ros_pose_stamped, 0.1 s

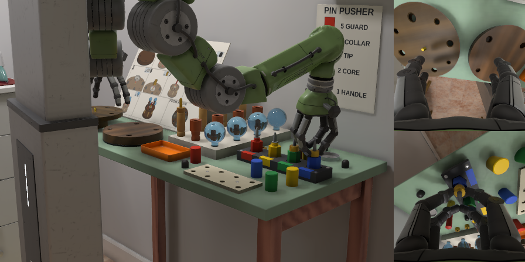R 471 -146 70, 3 15 -99, -98 22 0, 17, tips 18 -16 147, 18 17 147, -18 5 143, -18 -6 143. L 196 494 109, 0 0 -100, 34 -94 0, 126, tips 18 74 147, 18 -74 147, -18 -74 147, -18 74 147. Base. Camera -422 -1125 448, 49 84 -25, 86 -50 0
right_pose: {position: {x: 0.4708, y: -0.1462, z: 0.0696}, orientation: {x: -0.624, y: 0.777, z: 0.049, w: 0.059}}
right_gripper: {position: 0.0168}
right_thumb: {thumb_x: 0.0183, thumb_y: -0.0156, thumb_z: 0.1467}
right_index: {index_x: 0.0184, index_y: 0.0173, index_z: 0.1468}
right_middle: {middle_x: -0.0184, middle_y: 0.0054, middle_z: 0.1428}
right_ring: {ring_x: -0.0184, ring_y: -0.0056, ring_z: 0.1429}
left_pose: {position: {x: 0.1961, y: 0.4940, z: 0.1093}, orientation: {x: -0.985, y: -0.174, z: 0.000, w: 0.001}}
left_gripper: {position: 0.1261}
left_thumb: {thumb_x: 0.0184, thumb_y: 0.0740, thumb_z: 0.1466}
left_index: {index_x: 0.0184, index_y: -0.0741, index_z: 0.1465}
left_middle: {middle_x: -0.0184, middle_y: -0.0741, middle_z: 0.1465}
left_ring: {ring_x: -0.0184, ring_y: 0.0741, ring_z: 0.1465}
base: {forward: 0.0000, left: 0.0000, turn_left: 0.000}

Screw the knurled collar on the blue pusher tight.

right_pose: {position: {x: 0.4771, y: -0.1486, z: 0.0691}, orientation: {x: -0.457, y: 0.886, z: 0.036, w: 0.067}}
right_gripper: {position: 0.0021}
right_thumb: {thumb_x: 0.0183, thumb_y: 0.0023, thumb_z: 0.1387}
right_index: {index_x: 0.0184, index_y: -0.0086, index_z: 0.1349}
right_middle: {middle_x: -0.0184, middle_y: -0.0076, middle_z: 0.1360}
right_ring: {ring_x: -0.0184, ring_y: 0.0070, ring_z: 0.1360}
